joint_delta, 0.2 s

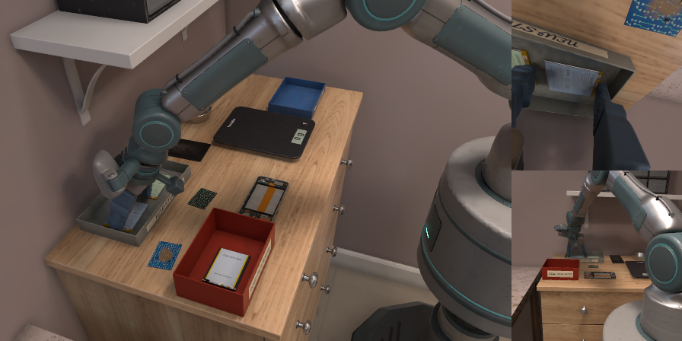R joints -24 54 75 -4 26 25, 744 314 878, 41 15 -90, -7 99 13, 82. Torso joints 171. Camera 303 772 1479, 26 -73 -64, -94 -34 0

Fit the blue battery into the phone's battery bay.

R500510495499494501500
